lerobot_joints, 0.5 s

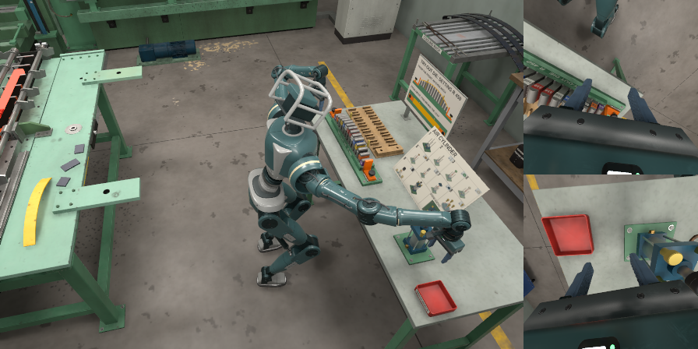R joints 120 63 -114 39 -85 103 -36, 441 -645 1012, -2 0 -100, -17 99 0, 66. L joints 136 79 -94 132 -53 113 -99, 251 301 1061, -1 0 -100, -35 94 0, 66. Torso joints 309. Base. Camera -366 -1203 2229, 14 67 -73, 98 -21 -1
{"right_j1.pos": 120.1, "right_j2.pos": 63.1, "right_j3.pos": -114.0, "right_j4.pos": 39.2, "right_j5.pos": -84.8, "right_j6.pos": 102.9, "right_j7.pos": -36.0, "right_grip.pos": 60, "left_j1.pos": 136.4, "left_j2.pos": 79.0, "left_j3.pos": -94.1, "left_j4.pos": 132.2, "left_j5.pos": -53.0, "left_j6.pos": 113.4, "left_j7.pos": -99.0, "left_grip.pos": 60, "t1.pos": 308.6, "forward.pos": 0.0, "left.pos": 0.0, "turn_left.pos": 0.0}

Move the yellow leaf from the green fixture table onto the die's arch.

{"right_j1.pos": 120.2, "right_j2.pos": 63.2, "right_j3.pos": -113.9, "right_j4.pos": 39.3, "right_j5.pos": -84.8, "right_j6.pos": 102.9, "right_j7.pos": -35.9, "right_grip.pos": 60, "left_j1.pos": 136.4, "left_j2.pos": 79.1, "left_j3.pos": -94.0, "left_j4.pos": 132.2, "left_j5.pos": -53.0, "left_j6.pos": 113.4, "left_j7.pos": -98.9, "left_grip.pos": 60, "t1.pos": 308.6, "forward.pos": -50.1, "left.pos": -20.0, "turn_left.pos": -8.1}
